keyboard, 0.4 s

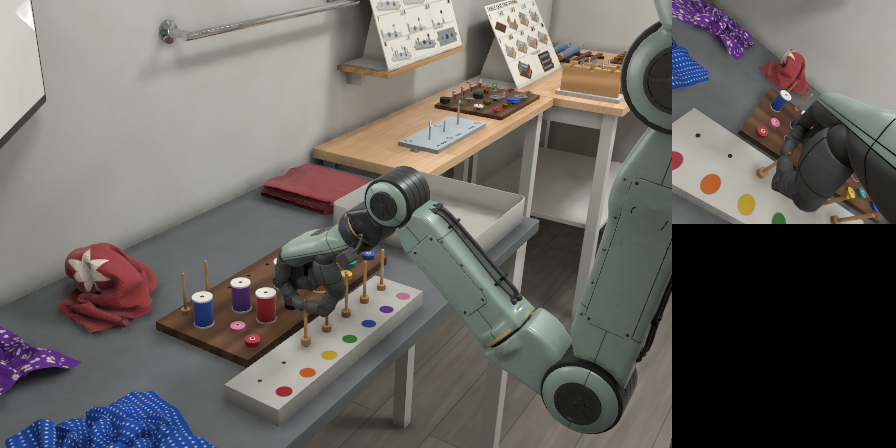R -41 611 1021, -7 100 6, -82 -9 56, 0, tips 22 45 128, 25 64 130, 8 54 76, -14 51 68. Base. Camera 701, 0 41 91, 100 -1 0

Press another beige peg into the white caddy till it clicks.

> f6
